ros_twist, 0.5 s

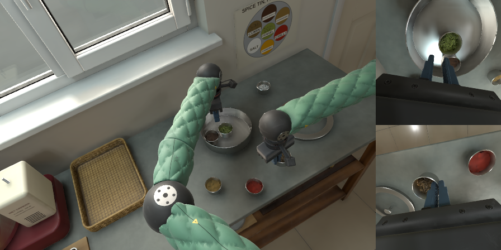R 672 85 914, 1 -10 -100, -9 99 -10, 4. L 956 161 911, -7 2 -100, -95 31 8, 20. Camera 305 421 1744, 63 -13 -77, -42 -89 -19

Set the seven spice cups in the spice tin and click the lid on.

right_twist: {linear: {x: 0.180, y: 0.107, z: 0.008}, angular: {x: -0.02, y: -0.01, z: -0.28}}
right_gripper: {position: 0.000}
left_twist: {linear: {x: 0.068, y: 0.167, z: -0.003}, angular: {x: -0.04, y: -0.12, z: -0.01}}
left_gripper: {position: 0.020}
